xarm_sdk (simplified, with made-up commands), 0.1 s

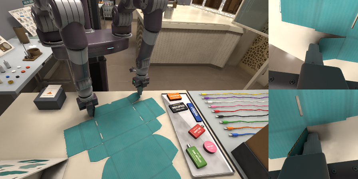R 320 -136 13, -1 -1 -100, 0 -100 1, 0. L 323 189 45, 0 1 -100, 0 -100 -1, 0. Base. Camera 819 -175 581, -65 42 -64, 50 86 6
right.set_servo_cartesian([319.8, -135.6, 12.5, 179.3, 0.5, 0.1])
right.set_gripper_position(0)
left.set_servo_cartesian([322.7, 188.6, 45.0, -179.5, 0.1, -0.1])
left.set_gripper_position(0)
base.move(0.0, 0.0, 0.0)

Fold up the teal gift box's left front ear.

right.set_servo_cartesian([320.7, -134.3, 13.0, 179.9, 0.4, 0.5])
right.set_gripper_position(45)
left.set_servo_cartesian([323.1, 168.3, 64.0, -180.1, 0.1, -0.1])
base.move(0.2, -0.1, 0.0)
